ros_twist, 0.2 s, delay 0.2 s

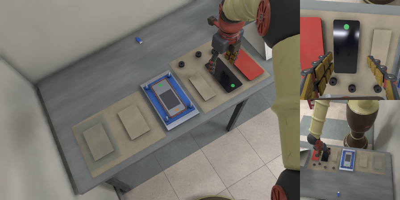R 390 -555 82, 0 1 -100, 36 93 1, 78. Base. Camera 236 -28 900, 33 -29 -90, -82 -55 -13

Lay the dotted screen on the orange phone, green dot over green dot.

twist: {linear: {x: 0.001, y: 0.006, z: 0.004}, angular: {x: 0.01, y: 0.01, z: -0.01}}
gripper: {position: 0.078}
cmd_vel: {linear: {x: 0.000, y: 0.000}, angular: {z: 0.00}}
